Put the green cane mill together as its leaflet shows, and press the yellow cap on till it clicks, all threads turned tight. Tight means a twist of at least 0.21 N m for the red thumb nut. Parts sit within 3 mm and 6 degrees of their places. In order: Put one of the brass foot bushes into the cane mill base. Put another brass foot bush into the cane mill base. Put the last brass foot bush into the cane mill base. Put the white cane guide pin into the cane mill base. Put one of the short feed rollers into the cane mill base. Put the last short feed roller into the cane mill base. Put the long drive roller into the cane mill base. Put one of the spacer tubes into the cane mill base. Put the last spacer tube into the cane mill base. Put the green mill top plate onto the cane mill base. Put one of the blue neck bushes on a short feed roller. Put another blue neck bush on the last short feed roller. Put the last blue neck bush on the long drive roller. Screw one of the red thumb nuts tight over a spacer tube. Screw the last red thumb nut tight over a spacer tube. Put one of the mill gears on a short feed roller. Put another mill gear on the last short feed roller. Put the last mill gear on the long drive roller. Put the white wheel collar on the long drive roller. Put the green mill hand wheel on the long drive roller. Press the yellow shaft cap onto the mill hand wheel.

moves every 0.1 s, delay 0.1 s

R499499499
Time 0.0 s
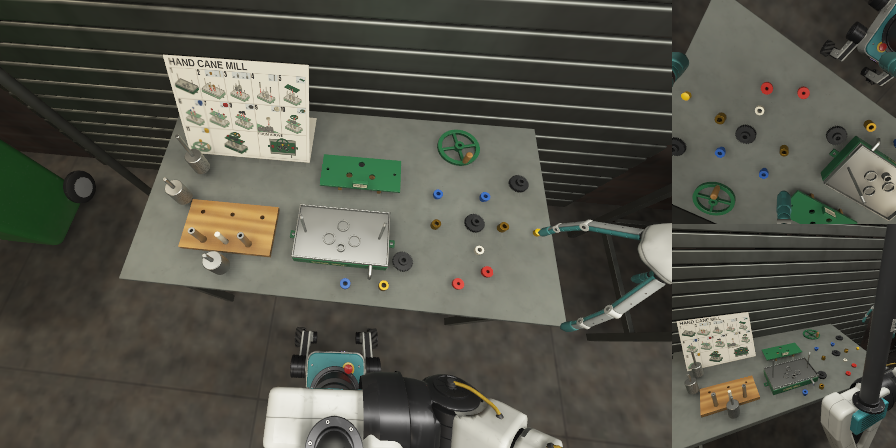C569 R606630279500600500400500504175t500404700i583548700m417548700e608584194

hold
R499501498500500501500
R500503497501500502500
R502507495501500504500
R504511494502500506500e519522495
R504516494502500507500e524529495
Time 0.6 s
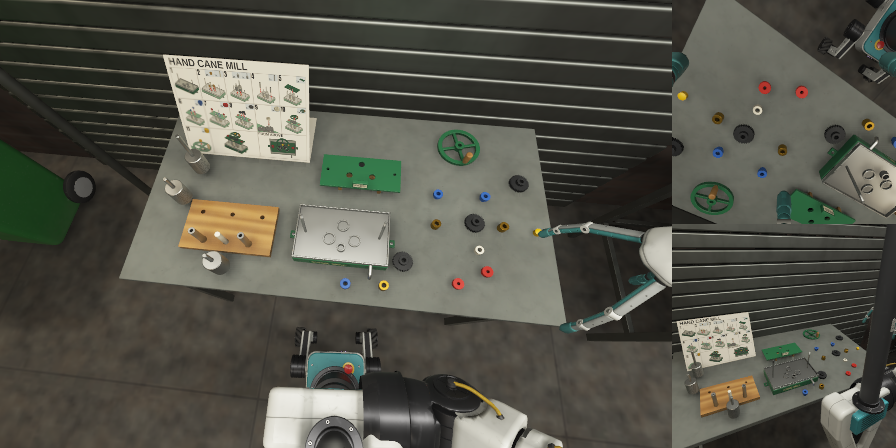C569 R607631279497600501400497504175t500404700i583548700m417548700e610586193

R503521495502499509500e528536496
R502525496502498510500e530541498
R499528498502497512500e532547500
R495531500502496513500e534552503
R490533503502495513500e535557509
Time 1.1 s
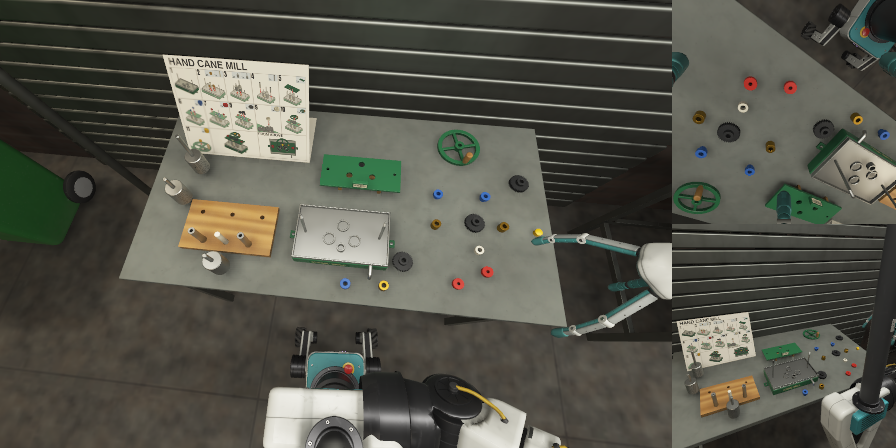C569 R607641277483599504401483502175t500404700i583548700m417548700e620599191

R485534507502493513500e534560514
R478534511502491513500e533563523
R471533515502488513500e531565531
R464530518502486512500e527562540
R458526520502483511500e522557550
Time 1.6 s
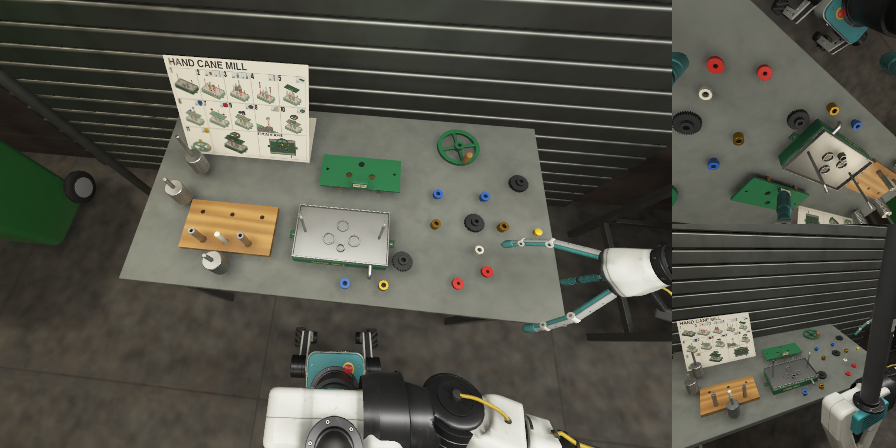C569 R598655281464593504407465490175t500404700i583548700m417548700e633623197

R451522522503481509500e517552556
R445517522503480506500e512545563
R441512521504479503500
R438506518504478501500e500527572
R437502515504477499500e494515574
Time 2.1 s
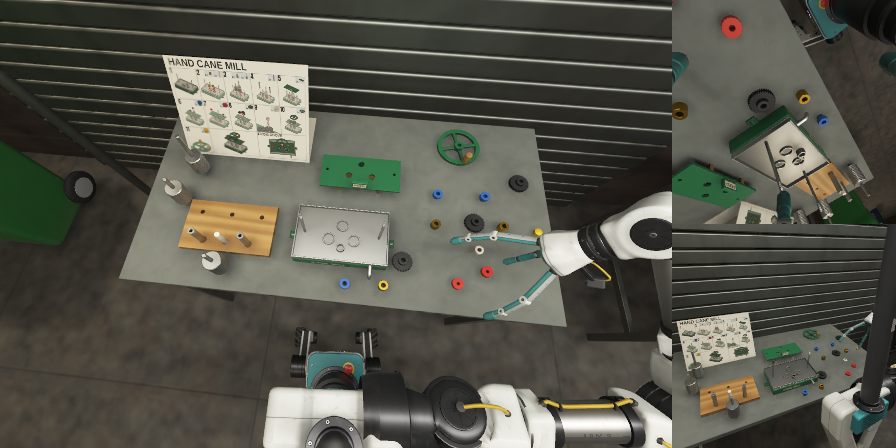C569 R577663290455589497417457464175t500404700i583548700m417548700e640644221

R437499511504477496500e489505572
R438497507505478493500e484495570
R440495504506478491500e480487567
R444494500507480490500e476482562
R449493497507481489500e474475555
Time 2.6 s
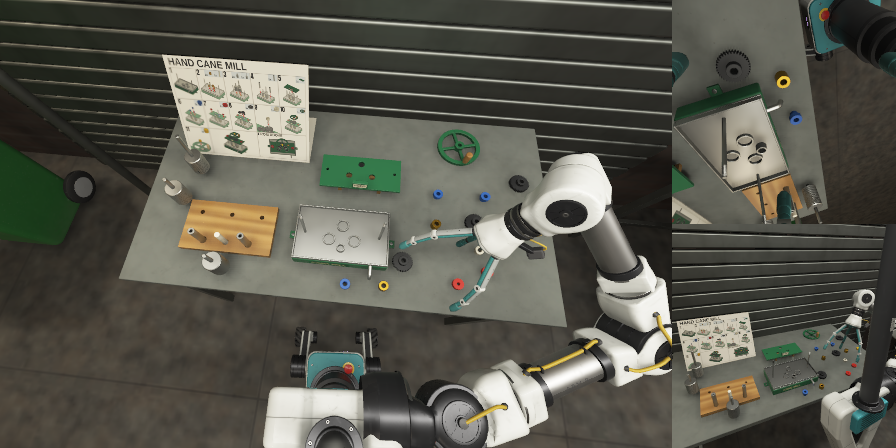C569 R553663294465593489430466437175t500404700i583548700m417548700e636647252

R455494495507483488500e473472548
R460494493507484488500e473470541
R465496492508486488500e473471535
R470497492507488488500e473471530
R475497493507489489500e477472522
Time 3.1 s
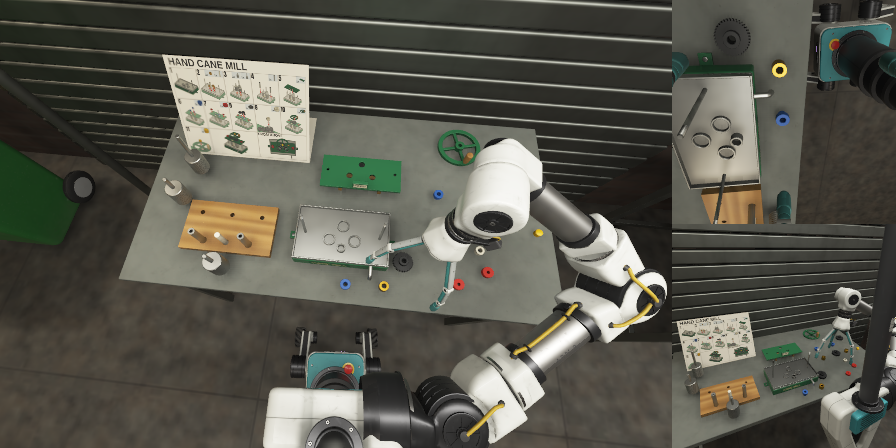C569 R538662292484598492443485419175t500404700i583548700m417548700e624635274

R480497493506491490500e479474517
R484498494505493491500e483478512
R488498495504495493500
R491499496503496495500
R494499497
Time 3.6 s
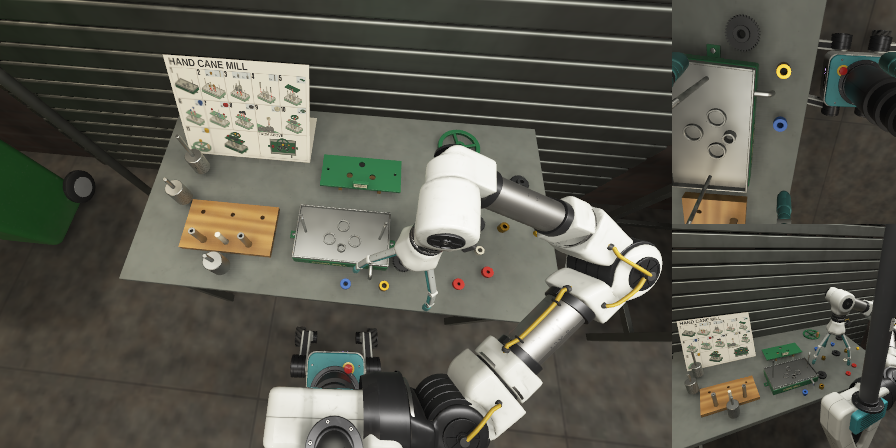C569 R532662291498600499451498413175t500404700i583548700m417548700e615624283

hold
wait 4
R498498498
hold
hold
hold
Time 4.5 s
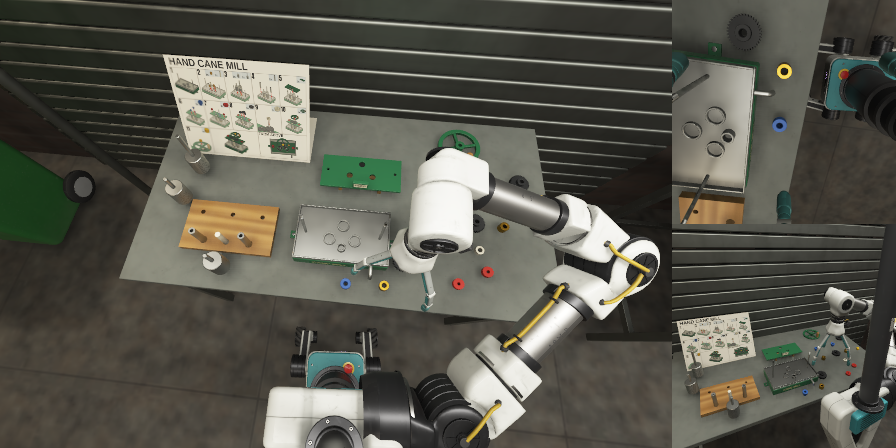C569 R531662291500600500452499412175t500404700i583548700m417548700e613622285

R498490498t500501500i499500500m501500500e502492493
R498485498t500507500i494497500m506497500e502483488
R498499498t500512500i490494500m510494500e507484483
R499523498t500511500i490494500m510494500e511498485
R499547500501500500500t500511500i491494500m509494500e514513490
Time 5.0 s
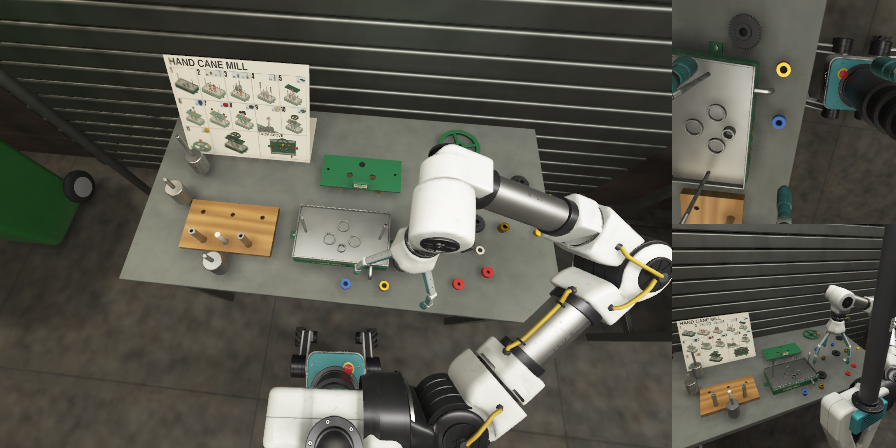C569 R531660290500600500452500412160t500414700i575543700m425543700e613618282

R499559500t500511500i491494500m509494500
R499564499t500511500i491495500m509495500
R499564498t500511500i490495500m510495500
R499561498t500511500i490495500m510495500
R499557498t500511500i490495500m510495500e507527500
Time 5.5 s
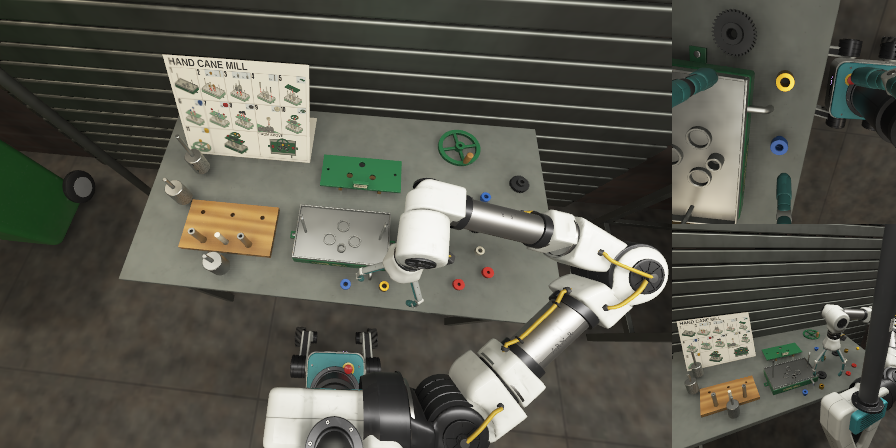C569 R531684290500600500452500412126t500431700i560535700m440535700e617625281

R499547499t500511500i490494500m510494500
R499536498t500511500i490494500m510494500
R498521498t500511500i490494500m510494500
Rt500511500i490494500m510494500
Rt500512500i490494500m510494500
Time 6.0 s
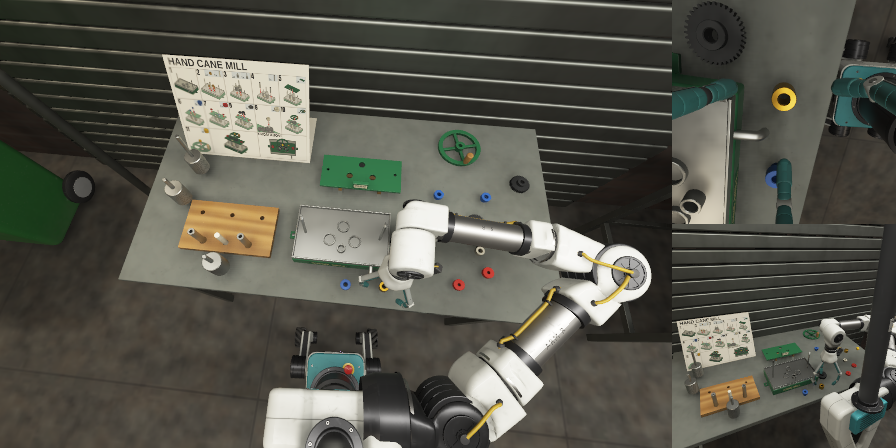C569 R531700289500600500452500412090t500449700i545526700m455526700e619633281

Rt500512500i490494500m510494500
R499499499500500499500t500512500i490494500m510494500
Rt500512500i489494500m511494500
Rt500511500i489494500m511494500
Rt500506500i495497500m505497500
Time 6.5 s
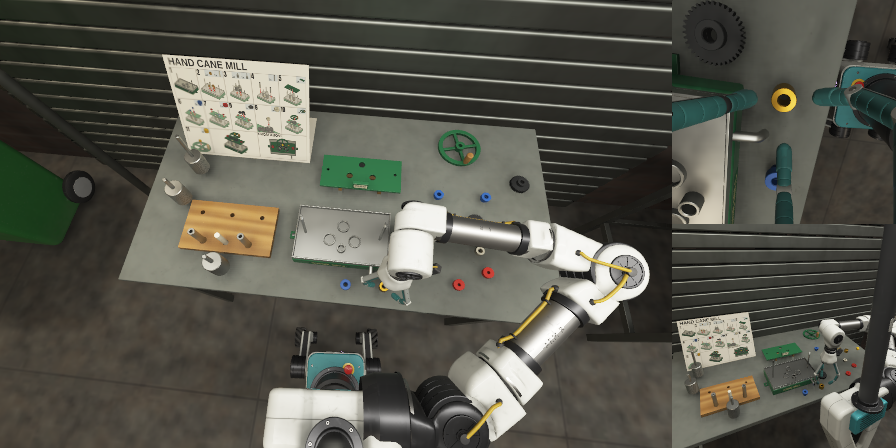C569 R531701290500600500453500412052t500469700i529517700m471517700e618633282

Rt500501500
R499499500t500511497i487492496m513492496
Rt500501500i498499500m502499500
Re504500495
R499500499e504499494
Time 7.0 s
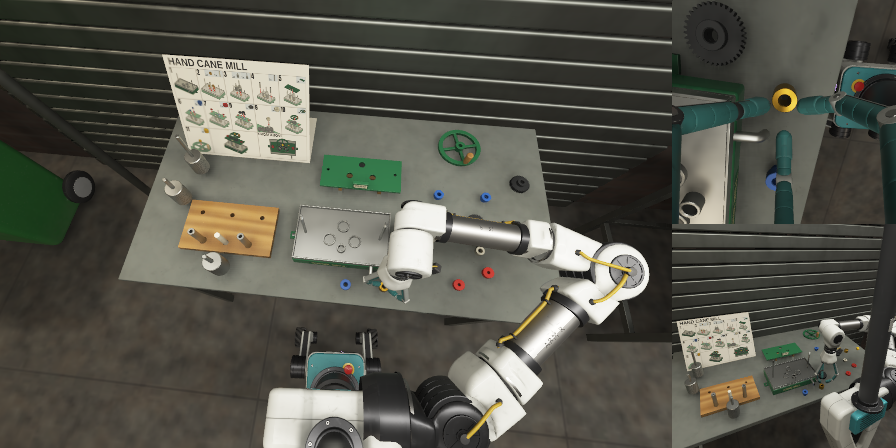C569 R531701290501600500452501412031t500477699i519511699m481511699e618633282

Re504497493
Re503495493
Re504494492
Re503493492
Re503492491
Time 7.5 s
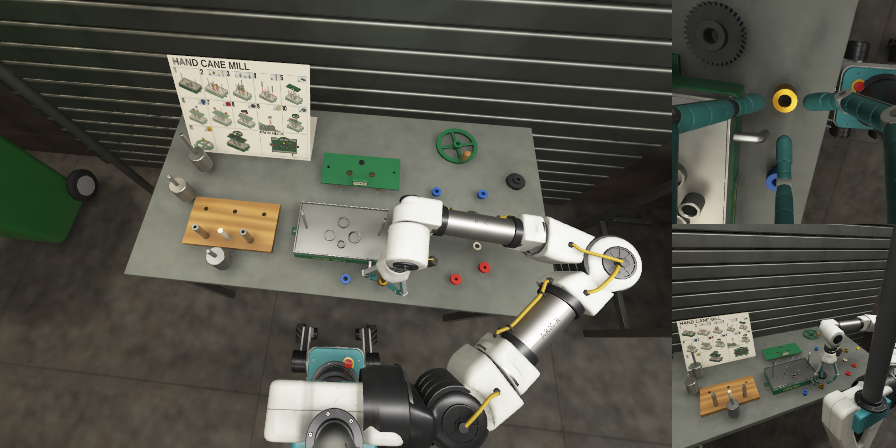C569 R531706295501600500452500412039t500474700i523513700m477513700e618636286

Re503491491
Re503490491
Re503488490
Re502487491
Re502485490
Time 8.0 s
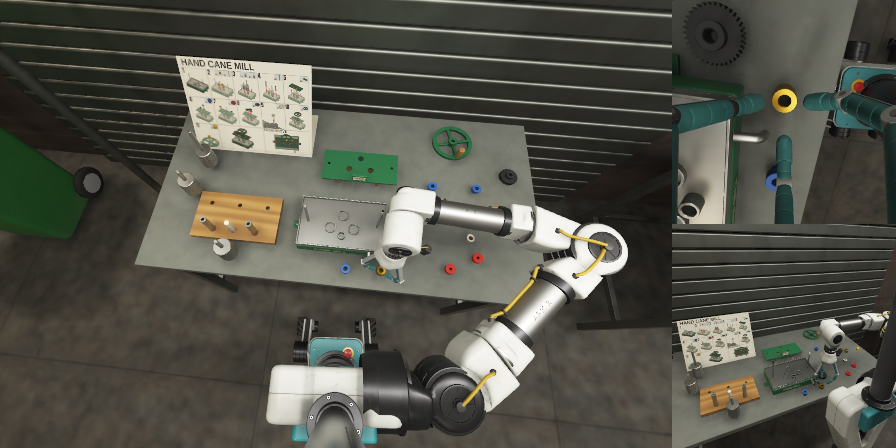C569 R532715305501600500452500412039t500474700i523513700m477513700e618640294

R499500499e502485491
R499500499e502485491
Re502484491
Re501483492
Re501483492
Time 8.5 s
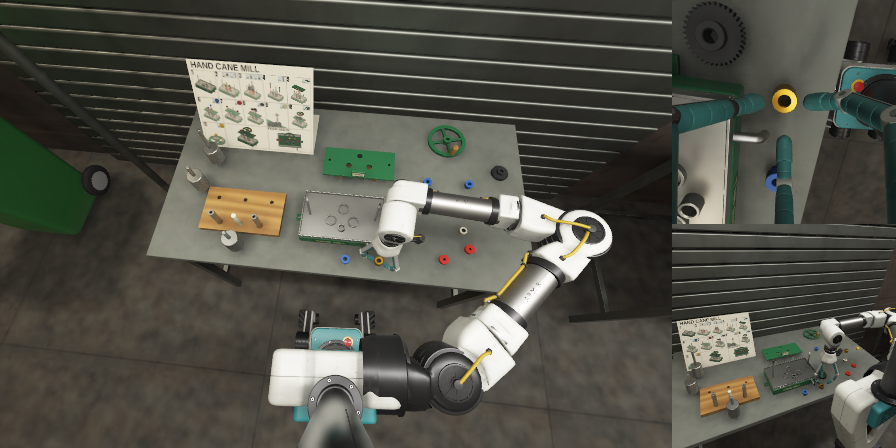C569 R532726316501600500452500412039t500474700i523513700m477513700e618645302

Re501483493
Re501483493
Re500482494
Re500482495
Re499483496
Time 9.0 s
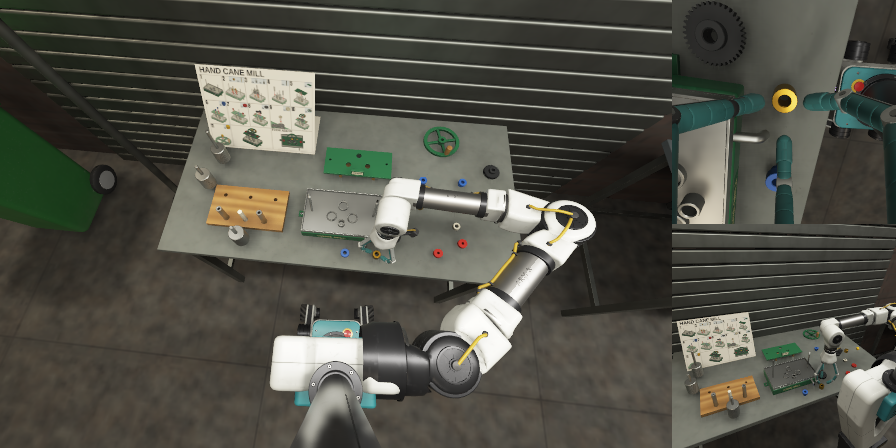C569 R532739324501600500452500412040t500474700i523513700m477513700e617650310

Re500483496
Re500484496
Re500483496
Re500484497
Re499485498
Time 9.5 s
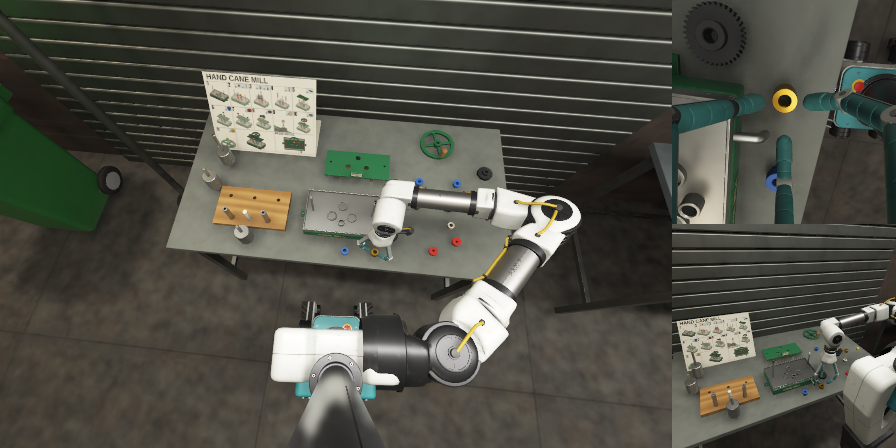C569 R533751329501600500452500412040t500474700i523513700m477513700e616656315

R499498499e500486498
Re500487497
R499498499e501489497
Re500489498
Re500490498
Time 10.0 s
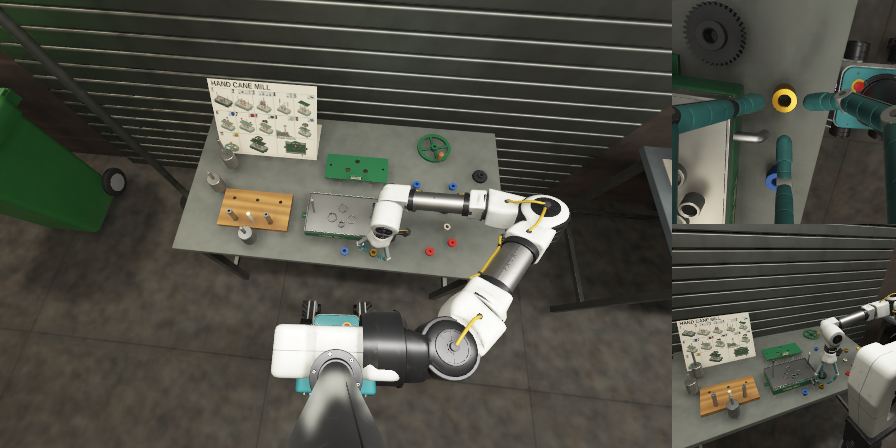C569 R533761332501600500452500412040t500474700i523513700m477513700e614660317

hold
Re501492498
hold
R499497499e501493498
R499498499e502495498
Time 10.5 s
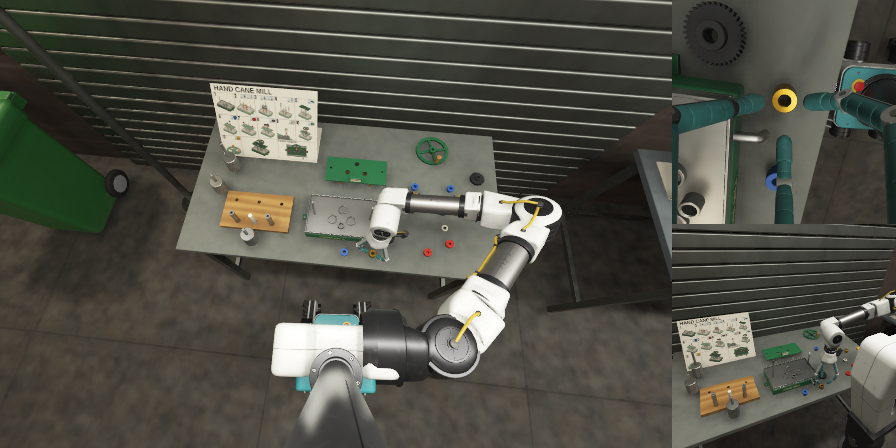C569 R533767332501600500453501412040t500474700i523513700m477513700e613662318

hold
hold
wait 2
R499507499
R499515499
R500523499500500501500
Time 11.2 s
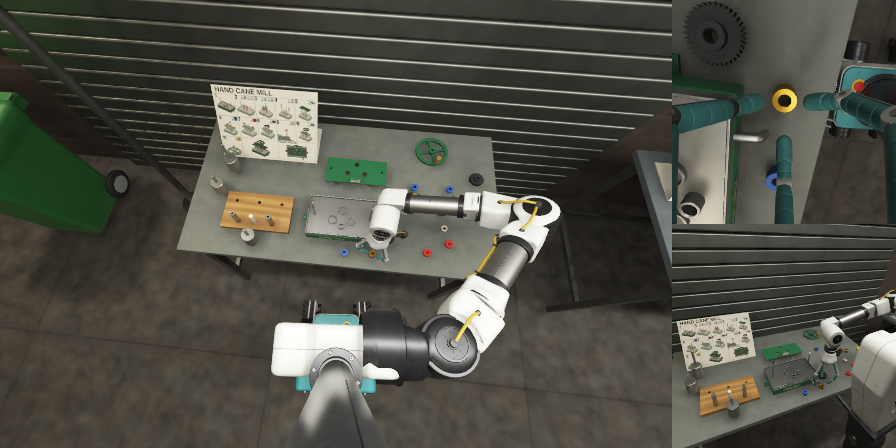C569 R533768333501600500452501412040t500474700i523513700m477513700e613663318

R500525500
R500523499
R499518499
R499511499
hold
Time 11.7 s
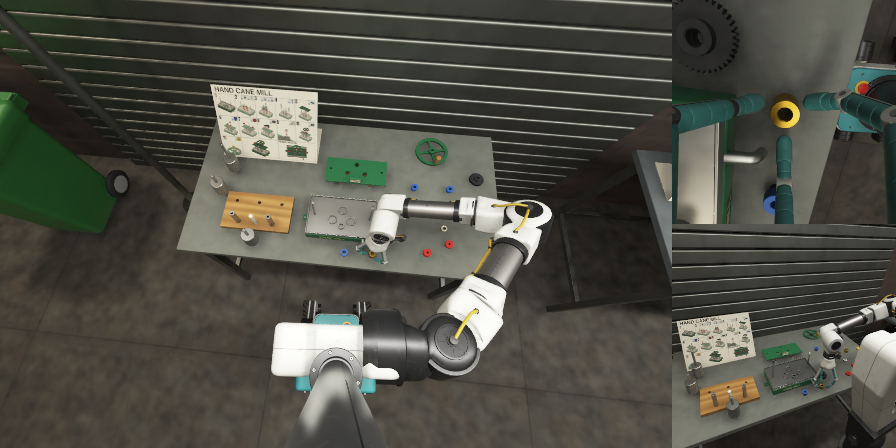C569 R533778333500600500452500412040t500474700i523513700m477513700e612668318

hold
Rt500503500i497498500m503498500
Rt500506500i495497500m505497500
hold
Rt500506500i495497500m505497500
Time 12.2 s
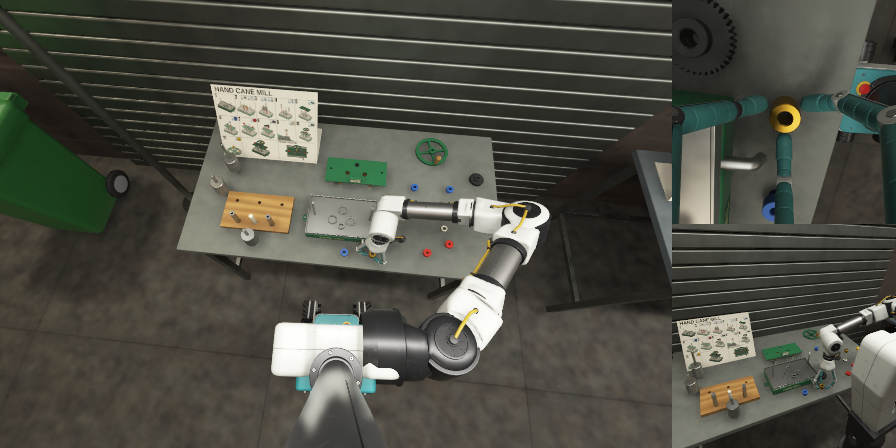C569 R533779333500600500452500412031t500478700i519511700m481511700e612669318

Rt500506500i495497500m505497500
R499499499t500506500i495497500m505497500
Rt500502499i498499499m501499499
Rt500506498i492495497m508495497
Rt500512495i485491494m514492494
Rt500515495i481488493m519489493
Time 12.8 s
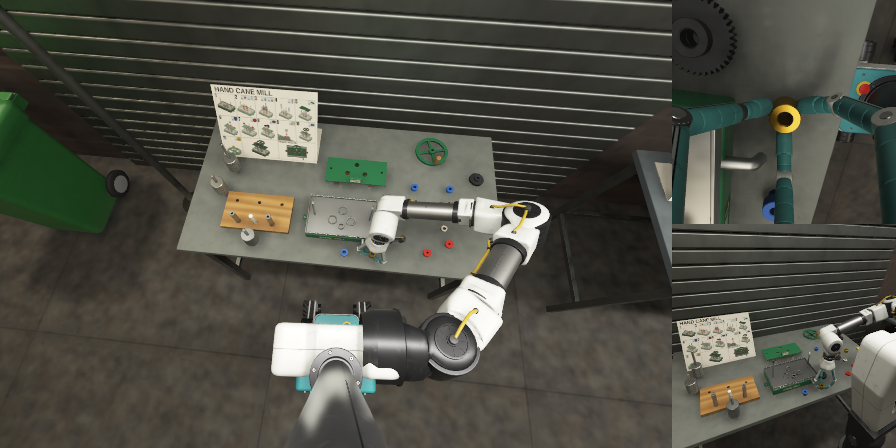C569 R533779333500600500452500412024t500482700i517510700m484509700e612669318

Rt500512496i484490494m515491494
Rt500509497i486492495m512492495
hold
Rm512492496
Rm512493496
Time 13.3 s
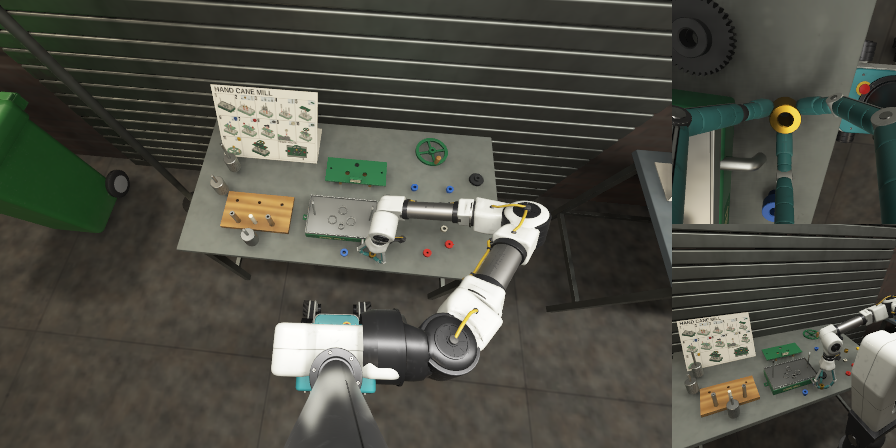C569 R533779332500600500452500412022t500483699i516510700m485509699e612669318

hold
hold
R499489499500498500500
R498478500500495500500e503487499
R493464504500489500500e502477503
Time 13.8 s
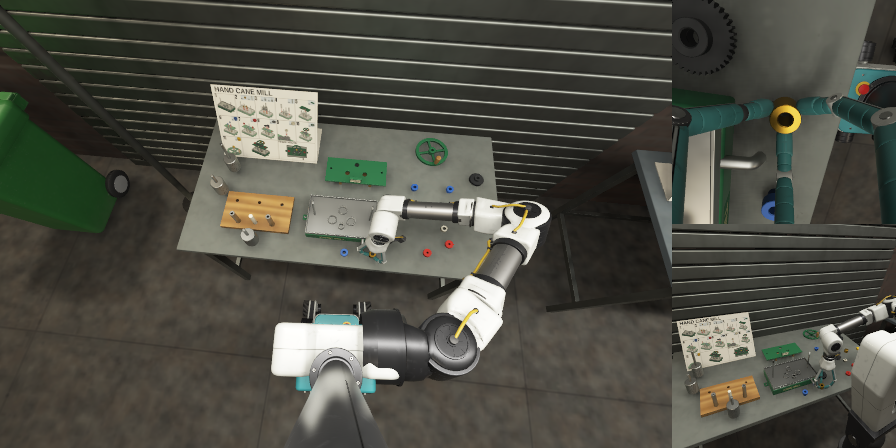C569 R533778332499600500453500412022t500483699i516510700m485509699e612669318

R488455509500484499500
R478453517500479499500t500510497i486491494m513492495
R470456524500477499500t500511497i484490494m515491495
R462464531500476500500t500513496i482489493m517490493
R457472534500476500500m518490493
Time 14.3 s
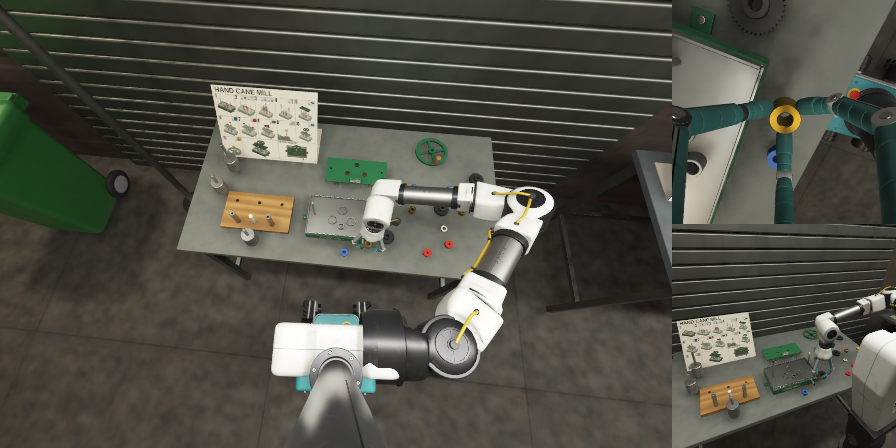C569 R526762339500600500477500403022t500483699i516509700m485509699e609660323

R454479537500476500500
R452485538500476500500i481489493
R452490540500476500500e454495526
R452496539500476500500e452499524
R454505537501477500500
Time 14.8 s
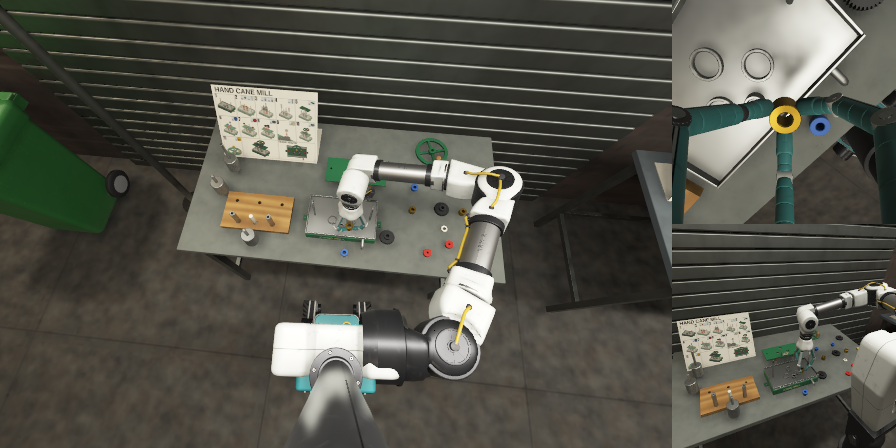C569 R508755354500600499511499401022t500483699i516509700m485509699e592656335

R458514533501478500500
R469521524501481501500
R481523515501485501500
R492517506501490501500
R497509501
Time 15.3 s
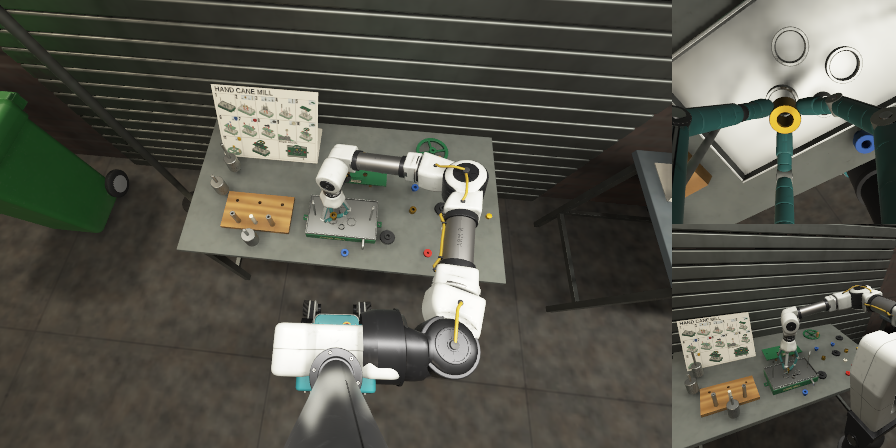C569 R495761366500600499538499407022t500483699i516509700m485509699e576660341

hold
hold
hold
R499503498
R498508498
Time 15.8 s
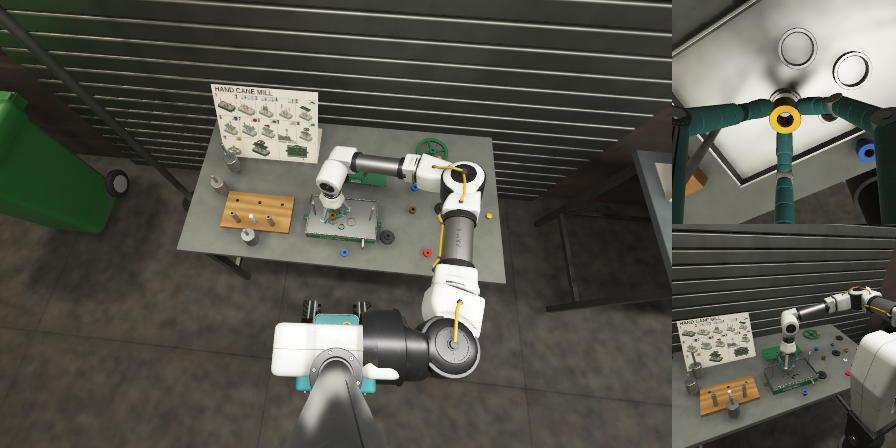C569 R495763366500600500540500409022t500483699i516509700m485509699e575661341

R498511497
R498512498499501500500
R499511498
R499509499
hold
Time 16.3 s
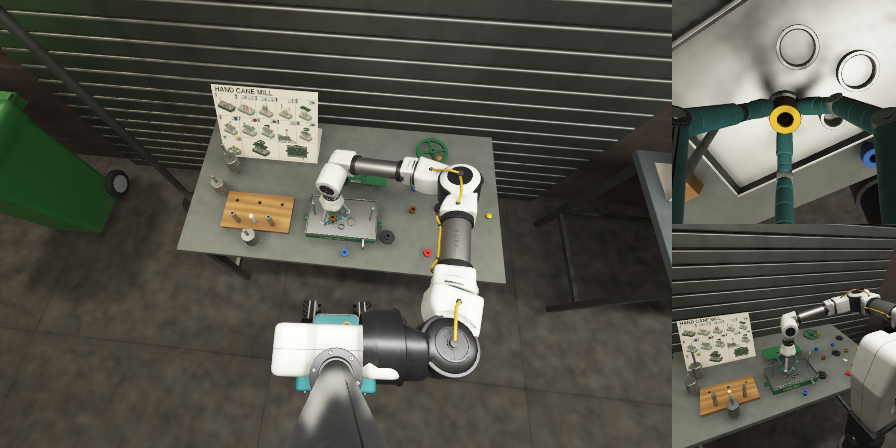C569 R495768366500600499540499408022t500483699i516509700m486509699e574664341

hold
hold
R499501499t500507498i490494497m509494497
Rt500501500i500500501m500500501
Rt500499500i501501500m499501500
Rt500498500i502501500m499501500
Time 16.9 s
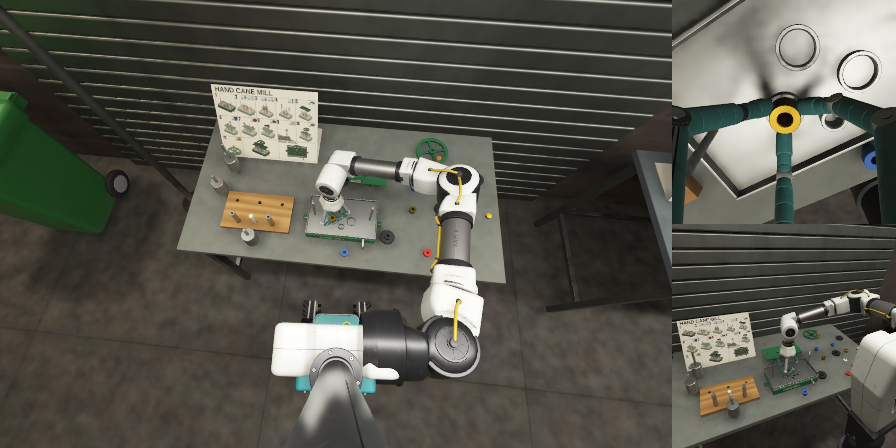C569 R494768366500600499540499408023t500483699i516510699m485509700e574665342

Rt500498500i502501500m499501499
Rt500498500i503502501m498501500
Rt500494500i507504501m495503500
Ri508504501
Rm496502500
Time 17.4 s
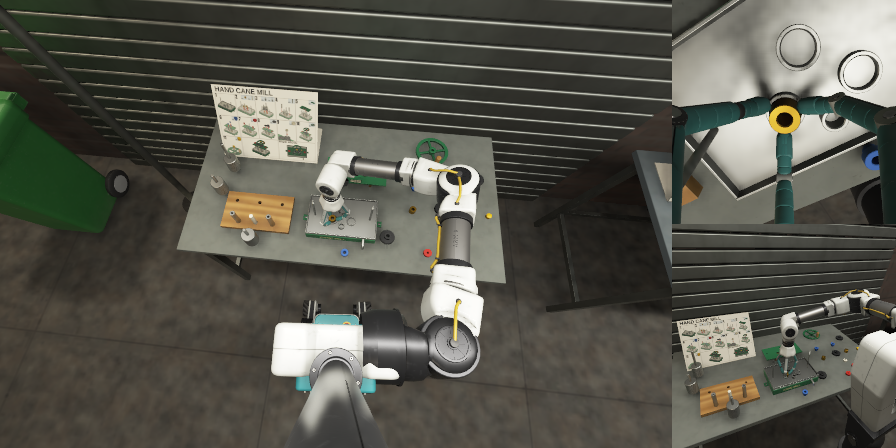C569 R494768366500600499540499408030t500478699i519511699m482511700e574665341

Ri501500500
R499494499t500499500
R499485499
R501471500
R503457500
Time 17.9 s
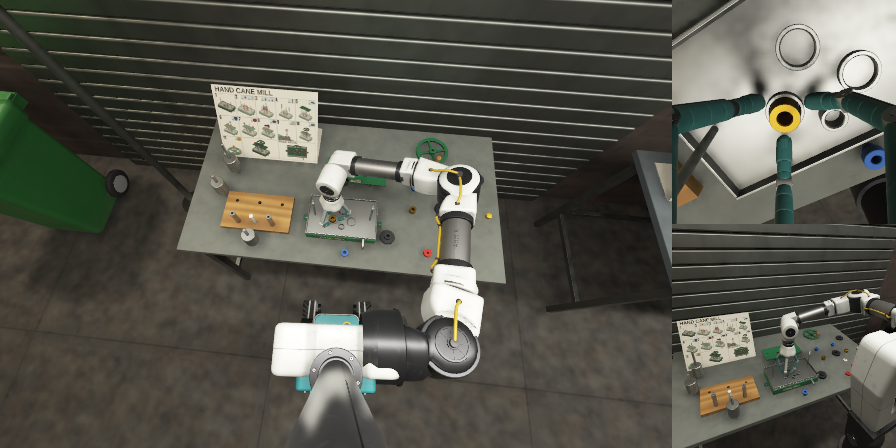C569 R495767366500600499540499408040t500474699i523514700m478513700e574664341

R509446501
R515440501
R526440503
R535444505e535467487
R545452507e540473482
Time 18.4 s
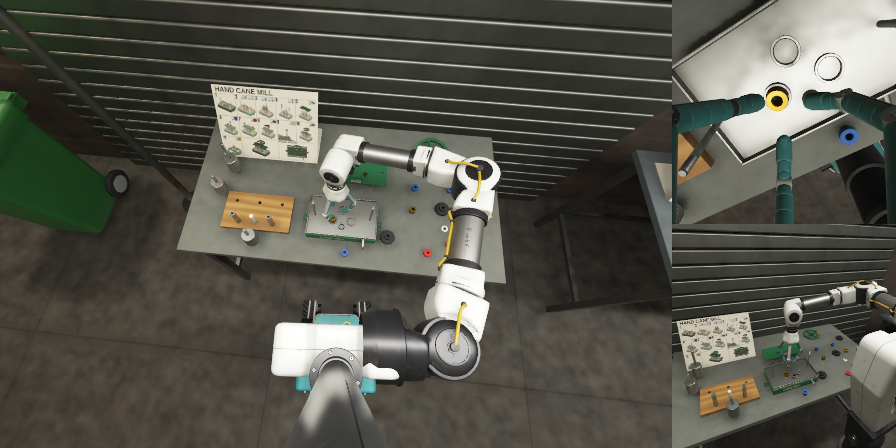C569 R499747366499600500540500408040t500474699i523513700m478513700e582653340

R553461508e545477477
R560472509e548486473
R564481510
R566488511500500499500
R566495511
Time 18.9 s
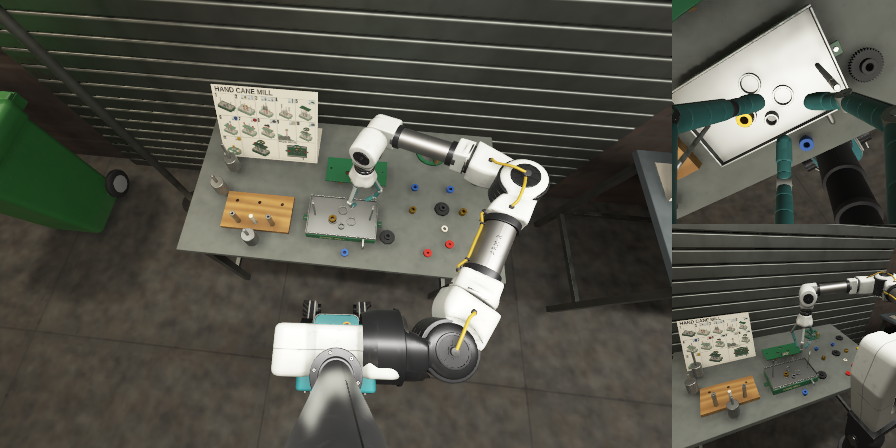C569 R521732370499600500540500408040t500474699i523513700m478513700e600644330

R566501511
R566506510
R565512510
R564518510
R560527509e524510475
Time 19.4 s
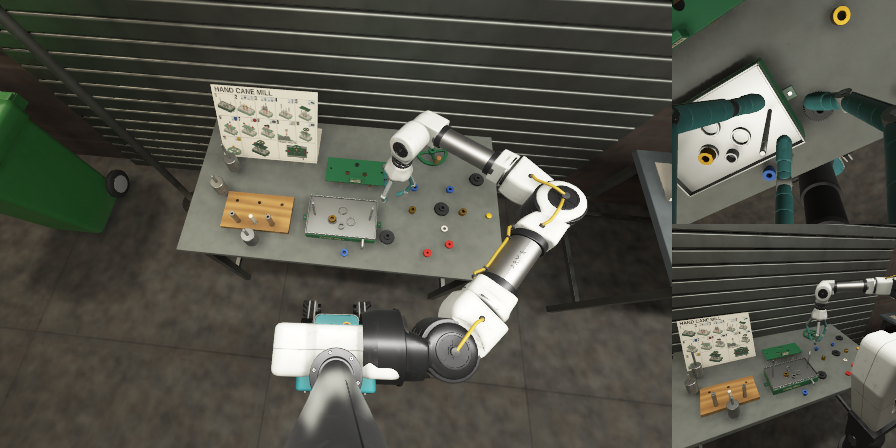C569 R548733375500600500540500408040t500474699i523513700m478513700e615646317

R556535509
R548544507501500500500
R540551506
R531556504
R521558503
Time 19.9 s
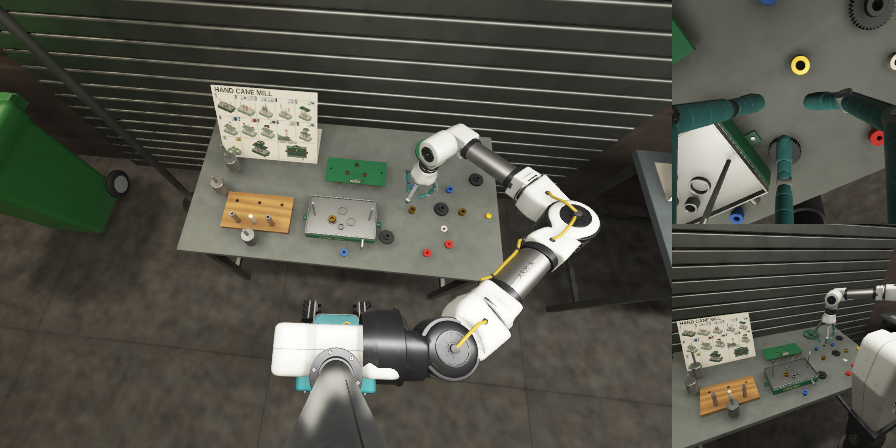C569 R570748378499600499540500408040t500474699i523513700m478513700e622652309

R512553501
R506543500
R502529500
R500516499
R499506499
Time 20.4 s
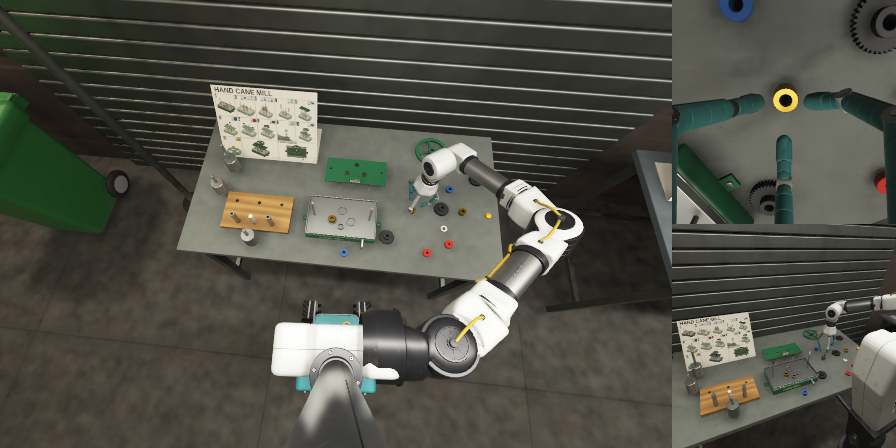C569 R576769379500600500540500408040t500474699i523513700m478513700e620661310

hold
hold
R499509499
R499518499500500499500
R499524499
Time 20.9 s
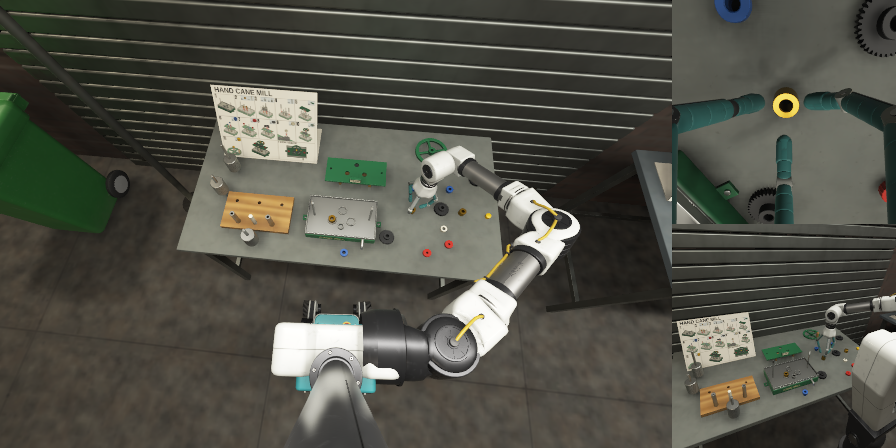C569 R576772379500600500540500408040t500474699i523513700m478513700e620662310

R499522499
R499514499
R499507498
hold
Rt500503500i497498500m503498500
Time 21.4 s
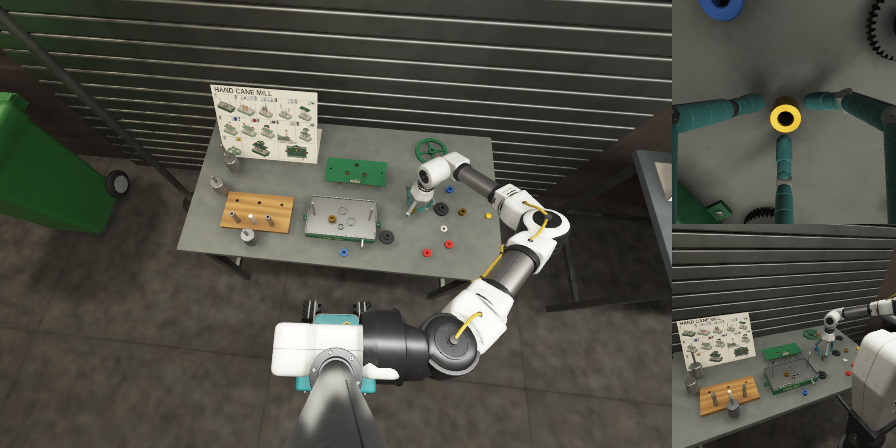C569 R577779379500600500540500408040t500474699i523513700m478513700e618666311

Rt500505500i495497500m505497500
Ri495497500
Rt500505500i495497500m505497500
Rt500505500i495497500m505497500
Rt500505500i495497500
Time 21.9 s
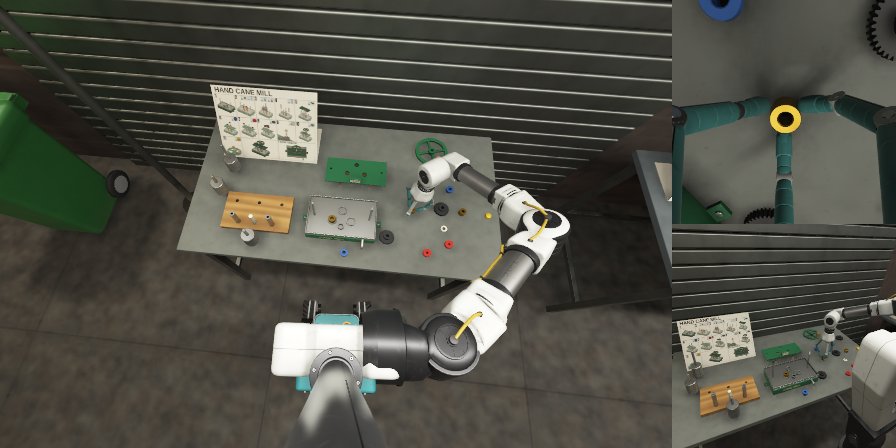C569 R577779379500600500540500408027t500480699i518510700m483510700e618666311

Rt500501500i499500499m500500499
Rt500505498i492496497m508496497
Rt500510496i485492494m514492494
Rt500514495i480489493m520489493
Ri481489493m519489493
Rt500512496
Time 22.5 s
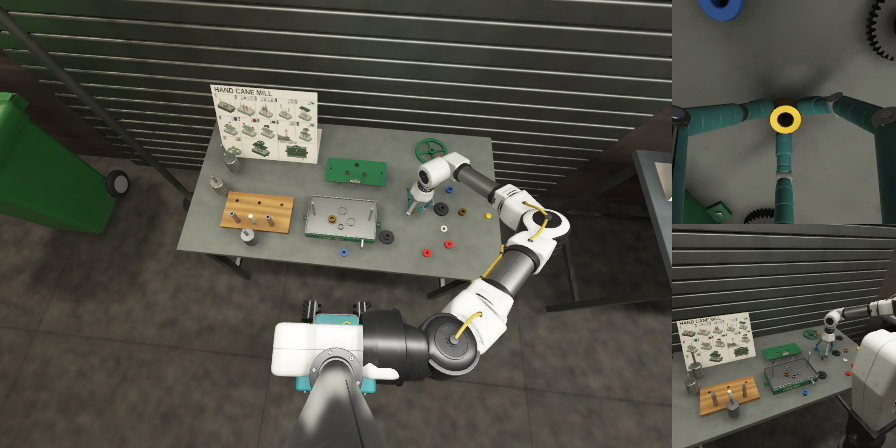C569 R577779379500600500540500408022t500483699i516509700m485509699e618666311

hold
hold
R499488499500499500500e503493498
R498477499500498500500e504488498
R496460499500496500500
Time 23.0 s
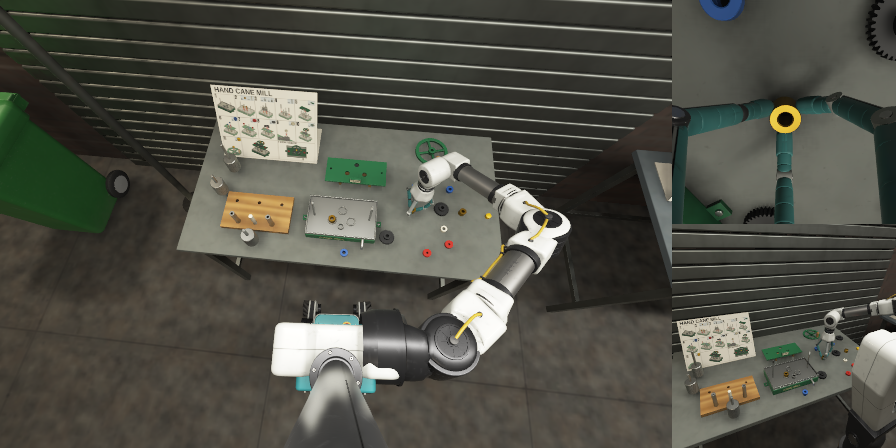C569 R577778379500600500540500408022t500483699i516509700m485509699e618666311

R491448497500495500500
R483439495500493500500
R476436493500493500500
R467437490500492500500
R460440489500492500500
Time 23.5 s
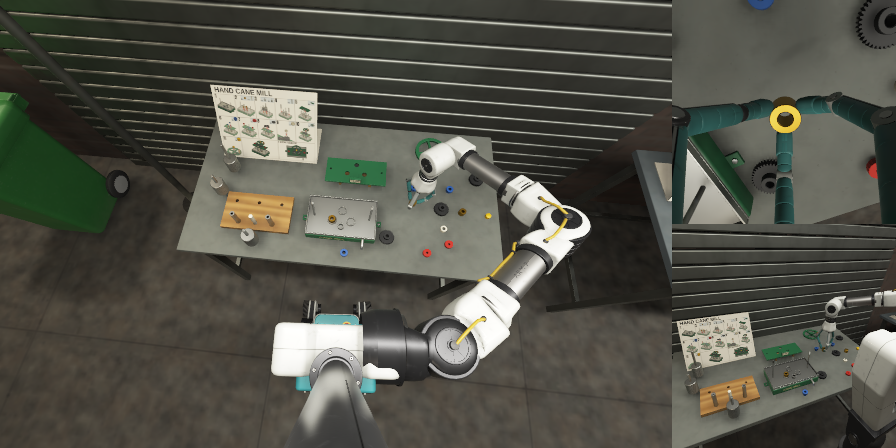C569 R571757378500600501547501412022t500483698i516509700m485509699e621657309

R453445487499492500500i480491493e491477512
R448450486499492500500
R444455485499492500500
R441459484500492500500
R439463484500491500500
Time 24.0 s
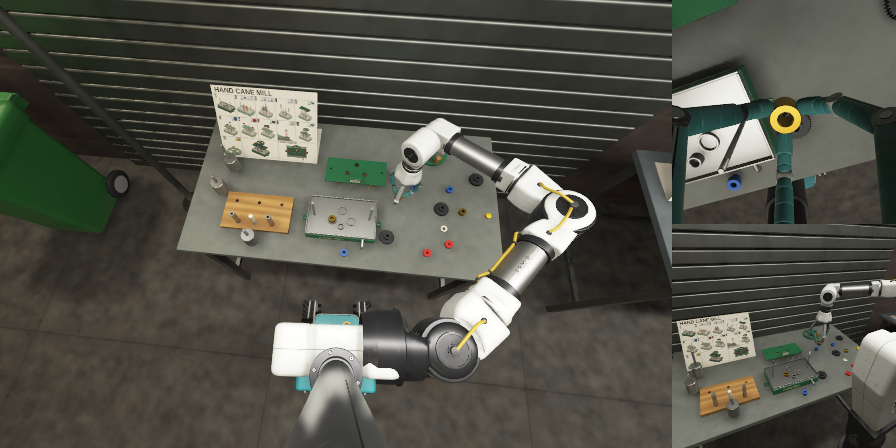C569 R552736373500600500557500418022t500484698i516509700m485509699e618648314

R437467483500491500500
R435479482499492500500
R435493483500492500500e463494529
R441516484499492500500
R450536486500492500500
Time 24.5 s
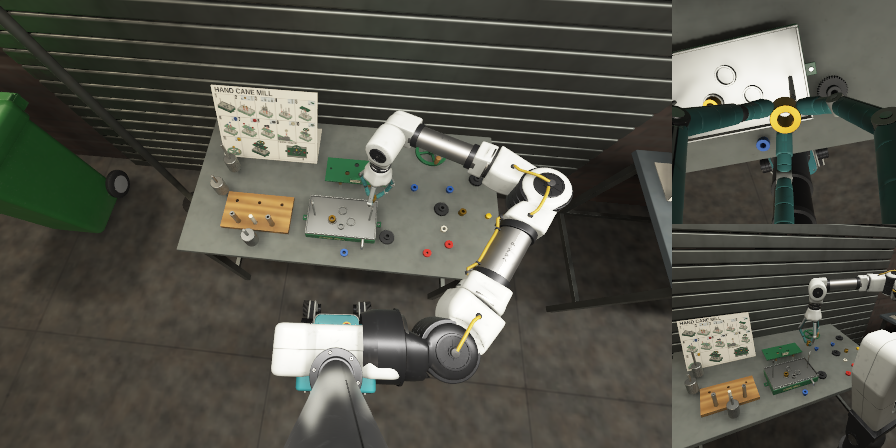C569 R526727367500600501567500425022t500484698i516509700m485509699e606643325

R464553489500492500500
R475561493500492501500
R484564495500492501500
R490562496500493501500
R494552497501494500500
